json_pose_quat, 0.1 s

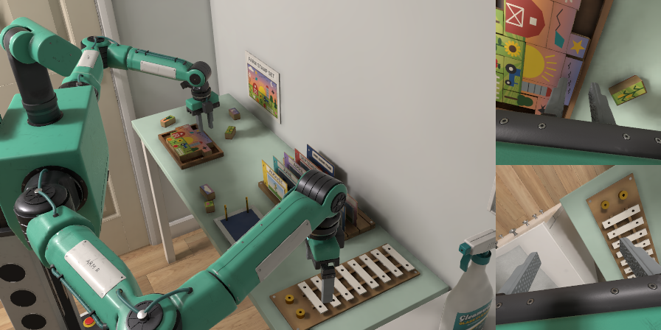R 600 -399 221, 0 0 -100, 0 100 0, 110. L 431 525 67, 0 1 -100, 90 43 1, 30. Base. Camera 393 -1112 1004, 9 82 -57, 99 -15 -6
{"right": {"position": [0.600, -0.399, 0.221], "rotation": [0.001, 0.000, -1.000, 0.000], "gripper": 0.110}, "left": {"position": [0.431, 0.525, 0.067], "rotation": [0.000, -0.534, -0.845, -0.003], "gripper": 0.030}, "base": [0.000, 0.000, 0.000]}

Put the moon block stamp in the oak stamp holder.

{"right": {"position": [0.601, -0.399, 0.221]}, "left": {"position": [0.464, 0.568, 0.071], "rotation": [-0.002, -0.377, -0.926, -0.004]}}
